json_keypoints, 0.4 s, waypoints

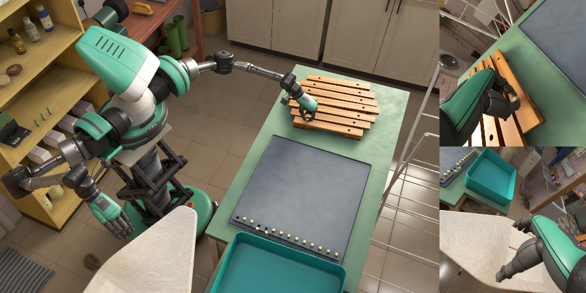R 346 -398 272, 0 0 -100, 100 0 0, 96, tips 15 -12 123, 21 106 124, 4 106 125, -12 107 122, -28 104 102. L 549 554 51, 3 4 -100, -98 -20 -3, 0, tips 16 -37 124, 16 -59 125, 6 -45 63, -10 -43 56, -22 -42 51. Base. Camera 1071 -677 1449, -42 48 -77, 80 60 -6
{"right": {"points": [345.9, -397.9, 391.6, 287.8, -397.8, 271.7, 403.8, -397.9, 271.5], "thumb": [15.0, -12.2, 123.0], "index": [21.1, 105.7, 124.2], "middle": [4.0, 106.3, 125.3], "ring": [-12.5, 106.7, 121.6], "little": [-28.1, 104.4, 102.2]}, "left": {"points": [546.2, 549.1, 171.3, 539.5, 552.3, 51.1, 559.1, 556.4, 51.8], "thumb": [15.9, -37.0, 123.9], "index": [16.3, -58.6, 124.7], "middle": [6.4, -45.0, 63.0], "ring": [-10.0, -43.4, 55.7], "little": [-21.8, -41.7, 51.0]}, "base": [0.0, 0.0, 0.000]}

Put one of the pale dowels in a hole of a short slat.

{"right": {"thumb": [14.9, -12.0, 123.1], "index": [21.1, 105.6, 124.3], "middle": [3.9, 106.3, 125.3], "ring": [-12.6, 106.7, 121.6], "little": [-28.2, 104.3, 102.2]}, "left": {"points": [546.8, 548.0, 168.2, 540.1, 551.3, 48.0, 559.7, 555.3, 48.7], "thumb": [17.0, -45.9, 120.9], "index": [17.8, -49.3, 121.7], "middle": [6.4, -45.1, 63.1], "ring": [-10.1, -43.6, 55.5], "little": [-21.4, -41.7, 51.0]}, "base": [0.0, 0.2, 0.000]}
